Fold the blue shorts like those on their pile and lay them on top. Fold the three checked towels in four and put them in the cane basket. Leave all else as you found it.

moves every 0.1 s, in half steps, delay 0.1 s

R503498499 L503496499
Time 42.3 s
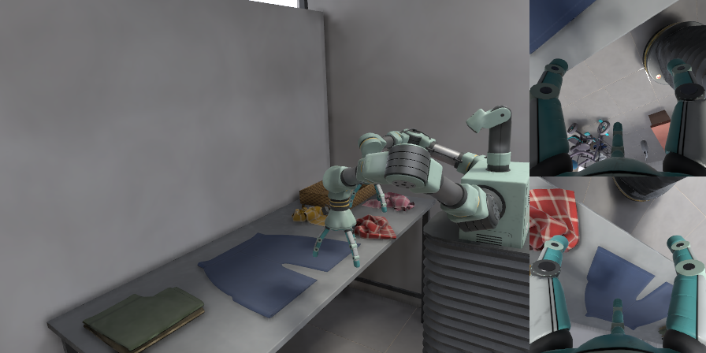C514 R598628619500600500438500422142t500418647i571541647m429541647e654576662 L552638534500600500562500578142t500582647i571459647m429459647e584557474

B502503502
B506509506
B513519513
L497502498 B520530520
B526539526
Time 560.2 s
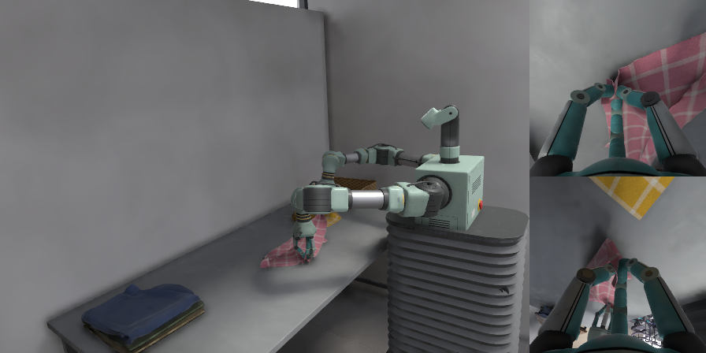C514 R559653686478597488577510437000t500495647i510503649m502505644e640597713 L529672609500600500401500489001t500504646i509493646m493494646e538593541

R531442481498500496500 L503432495498512499500
R532440480 L504428493498512499500
R534440479498500496500 L506426494498512499500
R534440479500500496500 L507426493500512500500
R534440479500500496500 L507426493500514500500
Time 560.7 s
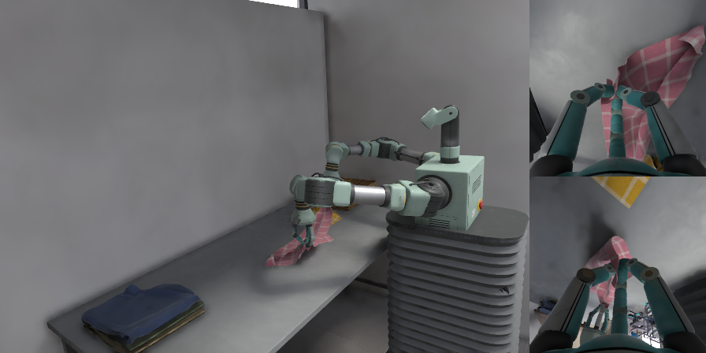C514 R565642682480597487578508437000t500495647i510503649m502505644e643590714 L530658608500600500400500497001t500504646i509493646m493494646e540586539

R536438480500500496500 L506426490500516500500
R537438478500500496500m530477464 L507426488500518500500
R537440478500500496500 L509426489500518500500
R537440478501500494500 L510426487500518500500
R538442477 L513428487500516500500
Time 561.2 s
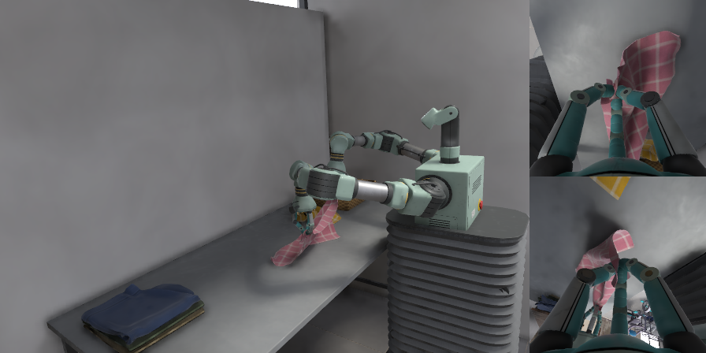C514 R571630678483598488578506437000t500495647i510503649m502505644e645582714 L531644606500600500400500509001t500504646i509492646m493494646e542579536

R538440477500500493500 L512428484500516500500
R538442477 L515428483498516499500e517458492
R539442475500500496500 L515428483498518499500
R538442474500500496500 L515428483497518501500
R538442474500500496500 L517428485499518502500
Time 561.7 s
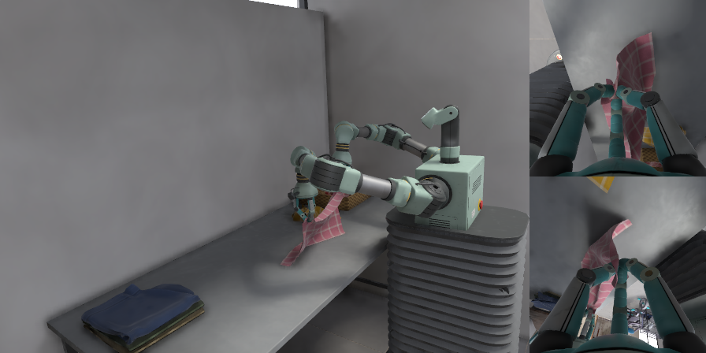C514 R579618673486598488578504438000t500495647i510503649m502505644e648574712 L533630603501600500402501520001t500504646i508492646m493494646e546572533

R538442474500500496500 L517428485500516500500
R536444473500500496500 L517428485500516500500
R539444472500500496500 L518430483500516500500
R537446471500500496500 L520430484500516500500
R536448473500500496500 L520436484500514500500
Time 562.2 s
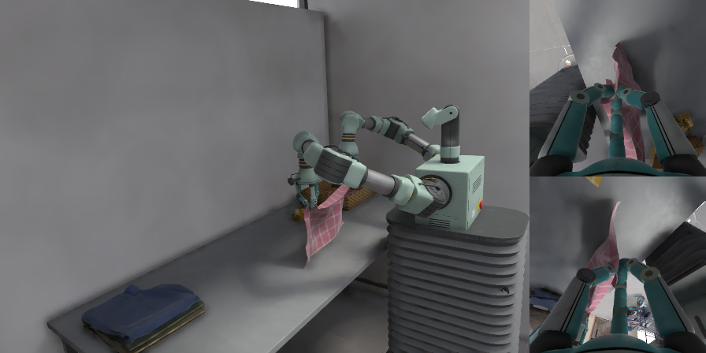C514 R586608668489599489578502438000t500495647i510503649m502505644e651566710 L536616599500600500405500531001t500504646i508492646m493493646e550565531

R534452476 L518440486500512500500
R530460479500500496500 L517450487500510500500
R525466483 L515456488500510500500
R520474487 L513466491
R516478489 L510472492500506500500
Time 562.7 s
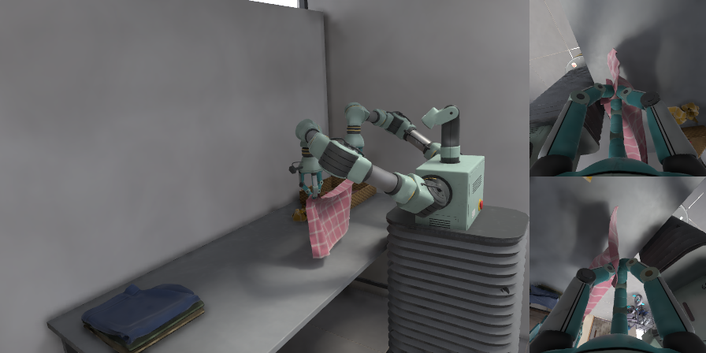C514 R591600663491599489578500438000t500495647i510503649m502505644e652560707 L539606597500600500408500538001t500504646i508492646m493493646e553560529

hold
hold
hold
hold
hold
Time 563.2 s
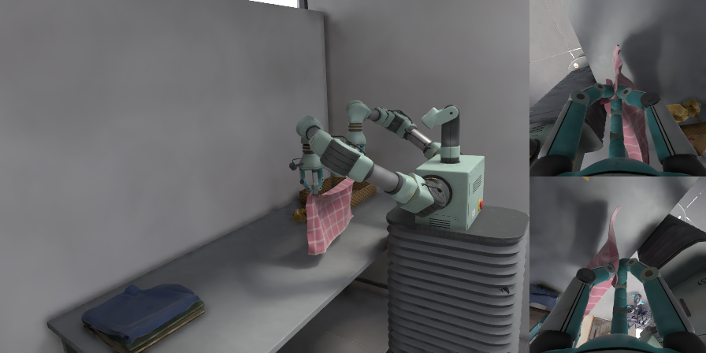C514 R592598663491599489578500438000t500495647i510503649m502505644e653559707 L539604596500600500408500540001t500504646i508492646m493493646e554560529

hold
hold
hold
hold
hold
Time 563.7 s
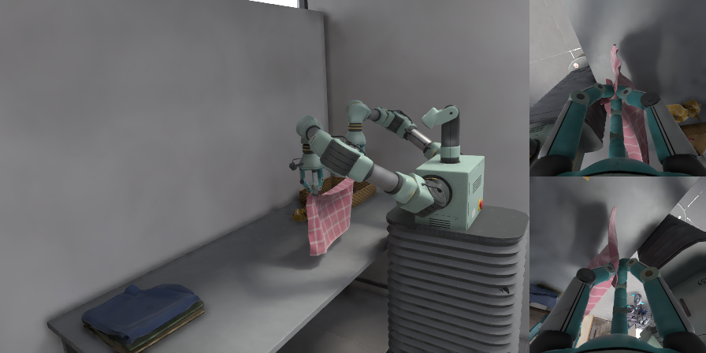C514 R592598663491599489578500438000t500495647i510503649m502505644e653559707 L539604596500600500408500540001t500504646i508492646m493493646e554559529

hold
hold
hold
hold
hold
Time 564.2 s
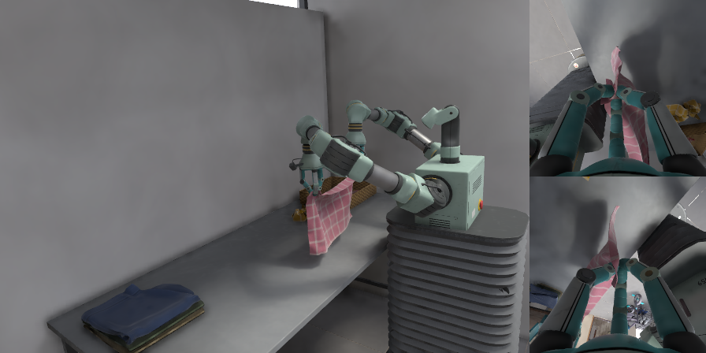C514 R592598663491599489578500438000t500495647i510503649m502505644e653559707 L539604596500600500408500540001t500504646i508492646m493493646e554560529

hold
hold
hold
hold
hold
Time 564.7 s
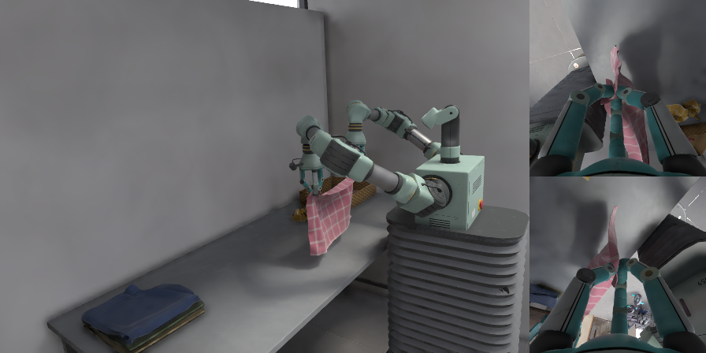C514 R592598663491599489578500438000t500495647i510503649m502505644e653559707 L539604596500600500408500540001t500504646i508492646m493493646e554560529

hold
hold
hold
hold
hold
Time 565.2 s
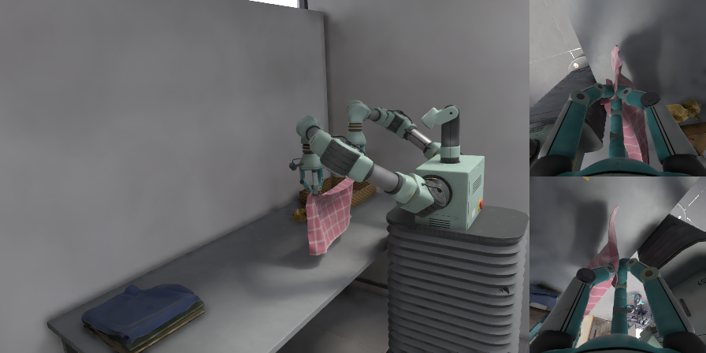C514 R592598663491599489578500438000t500495647i510503649m502505644e653559707 L539604596500600500408500540001t500504646i508492646m493493646e554560529

hold
hold
hold
hold
hold
hold
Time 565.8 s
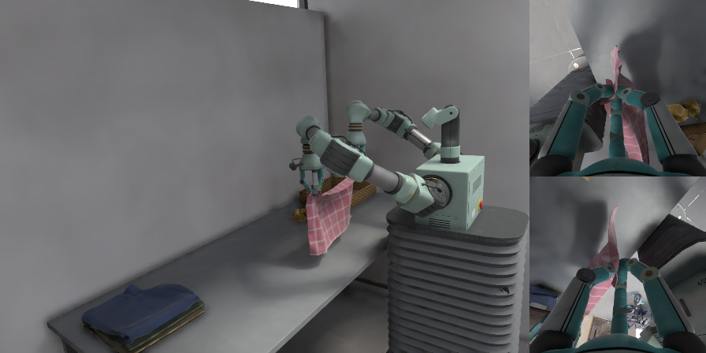C514 R592598663491599489578500438000t500495647i510503649m502505644e653559707 L539604596500600500408500540001t500504646i508492646m493493646e554560529

hold
hold
hold
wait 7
R503498499500502500500 L503496499499498502500
R504498498500504500500 L504498498499496502500
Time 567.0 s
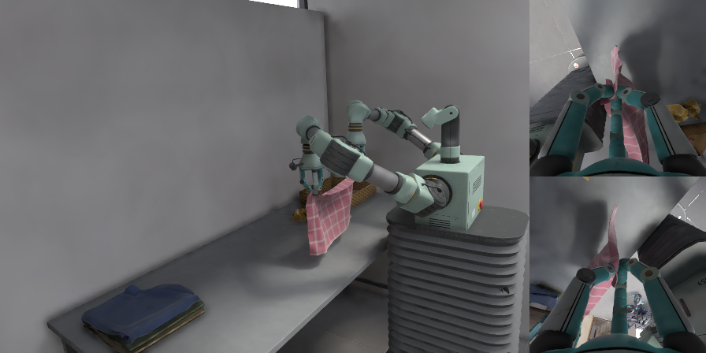C514 R592598663491599489578500437000t500495647i510503649m502505644e653559707 L539604596500600500408500540001t500504646i508492646m493493646e554560529

R503500495498510499500 L503498495499492502500
R504502493498514499500 L504500490500490500500
R504502490499518497500 L501502487500486500500
R505504489499520497500 L501504487500484500500
R503504488498522496500 L501504487500484500500
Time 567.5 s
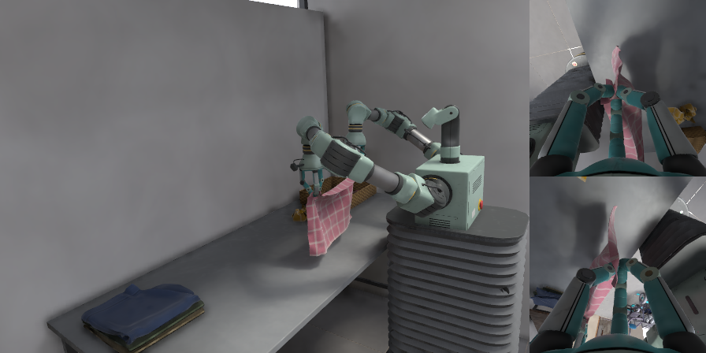C514 R592599661492599489572499431000t500495647i510503649m502505644e652560707 L539605594500600500405500533001t500504646i508492646m493493646e554560527

R505504489497522498500 L501504487500484500500
R505504489497522498500 L501502487500484500500
R505504489498522499500 L502502485500482500500
R505504489499524497500 L501502484499482502500
R503504488499524497500 L501504484499482502500
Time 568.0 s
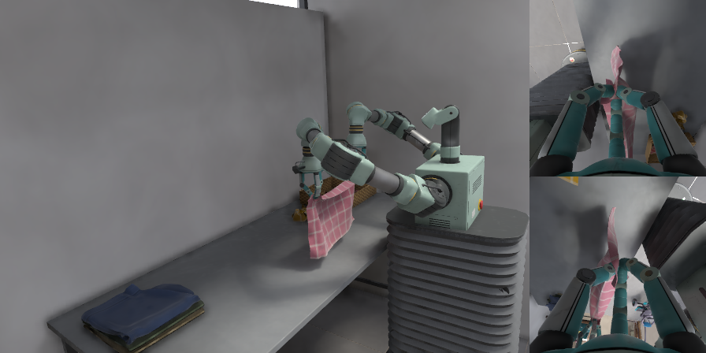C514 R592600659491599489560496420000t500496647i510502649m504506642e651561707 L539606591500600500402500521001t500504646i508492646m493493646e554562524

R503504488498522496500m528476466 L500504486499482502500
R503504488497522498500 L501504487500482500500
R505504489497522498500 L501502487500482500500
R505504489498522499500e488514500 L502502485500484500500
R505504489498520499500 L501502487500484500500
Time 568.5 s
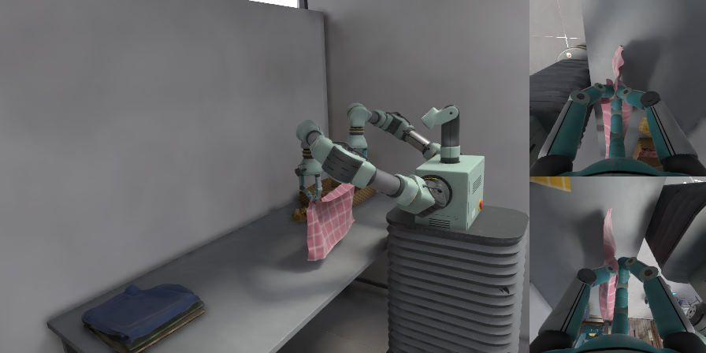C514 R592602656492599489547494412000t500497647i511501649m505506642e649562706 L538608588500600500400500509001t500504646i508492646m493493646e554564522

R504504490498518499500 L501502487500486500500
R503502492498516499500 L501500491500488500500
R503502495498512499500 L503500492499492502500
hold
R504498498500504500500
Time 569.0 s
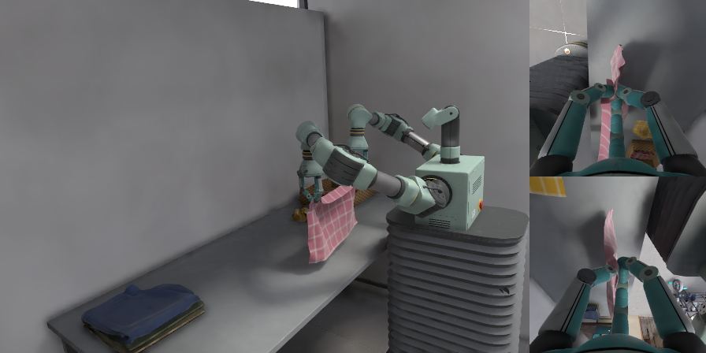C514 R592603655491599489538493408000t500497647i511501649m505506642e648563706 L538608586500600499400500501001t500504646i508492646m493494646e554565520

L503496499500498500500
hold
R504498500
hold
hold
hold
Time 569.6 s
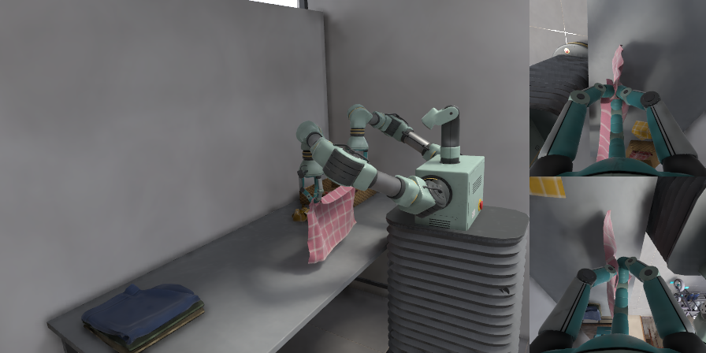C514 R592603655491599489537493407000t500497647i511501649m505506642e648563706 L538608586500600500400500501001t500504646i508492646m493494646e554565520

hold
hold
hold
hold
hold
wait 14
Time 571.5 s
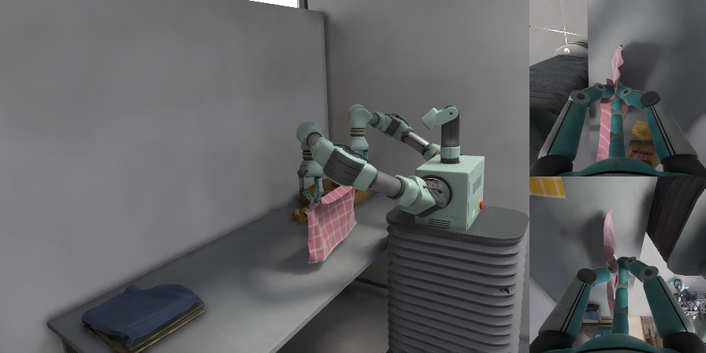C514 R592603655491599489537493407000t500497647i511501649m505506642e648563706 L538608586500600500400500501001t500504646i508492646m493494646e554565520

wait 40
R502502501 L503502502
R502508501 L503508502
R502514501 L502514501
R502520501 L502518501
R501524503 L499522502
R498528503 L498526503
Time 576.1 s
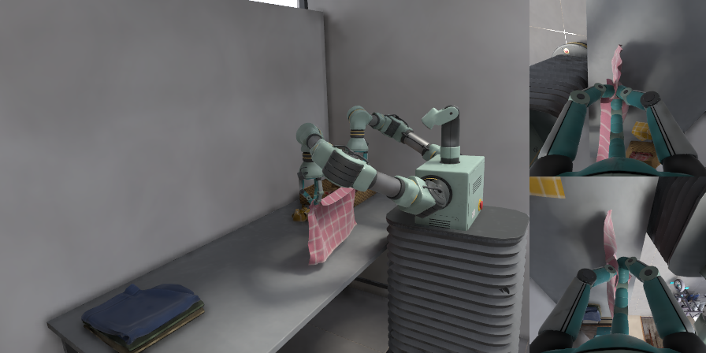C514 R592605655491599489537493408000t500497647i511501649m505506642e647565707 L537611586500600499400500501001t500504646i508492646m493494646e554567520

R497530505 L494528506
R493530507 L492528509
R489530510 L488528511503500499500e491508511
R483528515 L483526515e489506517
R477526521 L476522520
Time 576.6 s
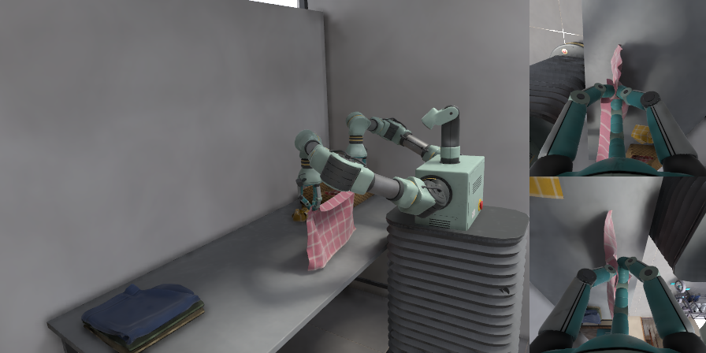C514 R590612656491599489537493407000t500497647i511501649m505506642e646569709 L535617588500600500400500501001t500504646i508492646m493494646e552569521

R472522525 L470520526500500500500
R468520529 L466518531
R465518530 L466518531499502502500
R466518531502500501500 L466516531
R468518529502498501500 L466516528
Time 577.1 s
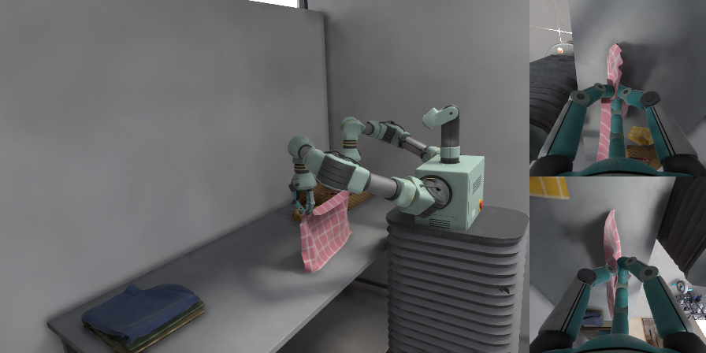C514 R583617661491599489537493408000t500497647i511501649m505506642e644572709 L529622593500600500400500501001t500504646i508492646m493494646e549570527

R468516529 L466514528502502501500
R466516528 L468516529500504500500
R466516528500498500500 L468516529
R468516529502496501500 L468516529500504500500
R468518529 L469518528
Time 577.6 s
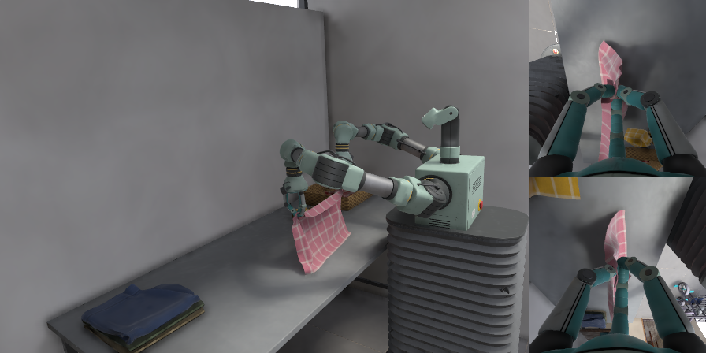C514 R576620667492599489539493408000t500497647i511501649m505506642e641574708 L521626599501600500400501503001t500504646i508492646m493494646e546571534

R469520528502496501500 L470518526502504501500
R470522526 L472522525501504503500
R472524525500496500500 L472522525501506503500
R472526525 L472526525
R472528525501496503500 L472526525500506500500
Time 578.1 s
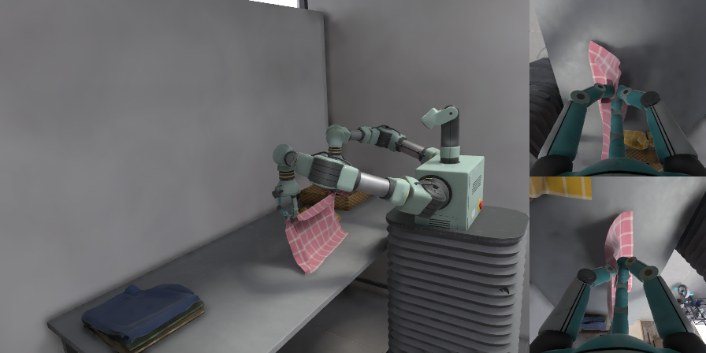C514 R569625672492599489541494409000t500497647i511501649m505506642e638577706 L515630604500600500400500506001t500504646i508492646m493494646e544573541

R472530525 L473530524
R473532524501496503500 L473530524500506500500
R476532523 L475530522
R476532523502496501500 L476530523501506503500
R476532523502496501500 L475530522501506503500
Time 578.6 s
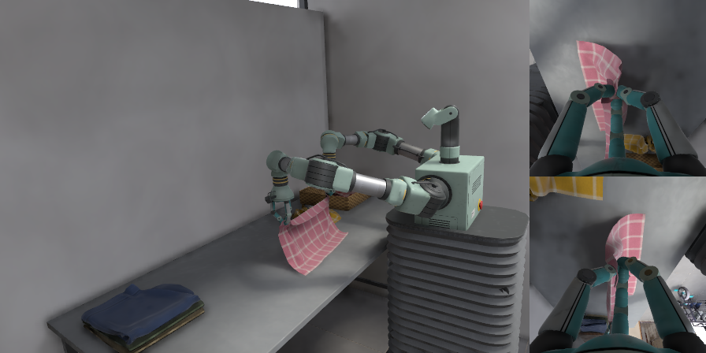C514 R563632677491599489544494410000t500497647i511501649m505506642e635581705 L509637609501600500400501510001t500504646i508492646m493494646e542576547

R476534523 L476532523
R476534520500496500500 L477532521500506500500
R477534521500496500500 L478534519500506500500
R478532519500496500500 L479530518500506500500
R481530519501496503500 L482530517502506501500
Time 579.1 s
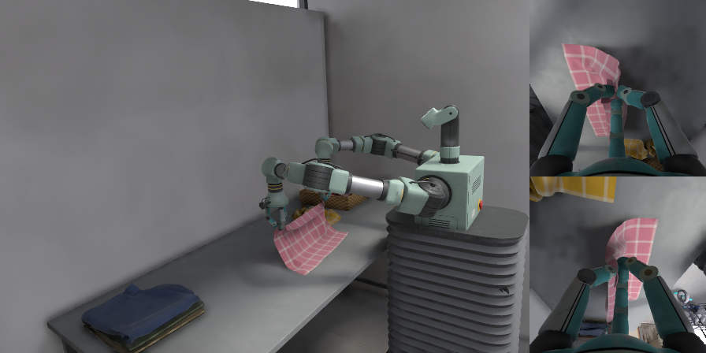C514 R558639682492599489546494412000t500497647i511501649m505506642e631586703 L503644614500600500401500514001t500504646i508492646m493494646e540580554

R483526515501496503500 L483526515
R487524513 L487524513501504503500
R491520511502498501500 L488520511499504502500
R492518509 L492516509
R495514508500498500500 L493512507500504500500
